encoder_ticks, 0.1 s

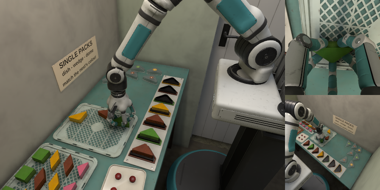R joints -22 40 108 0 32 69, 528 189 31, 0 0 -100, 68 -73 0, 42, tips 0 -28 146, 27 -9 146, 17 23 146, -17 24 147, -29 -9 147. Torso joints 717. Base. Camera 234 736 662, 26 -74 -62, -94 -33 0
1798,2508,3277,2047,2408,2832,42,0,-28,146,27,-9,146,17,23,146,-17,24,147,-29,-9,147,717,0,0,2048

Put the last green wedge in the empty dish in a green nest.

1797,2493,3282,2047,2417,2832,27,0,-24,145,24,-8,146,15,21,145,-15,20,145,-22,-7,145,717,0,0,2048
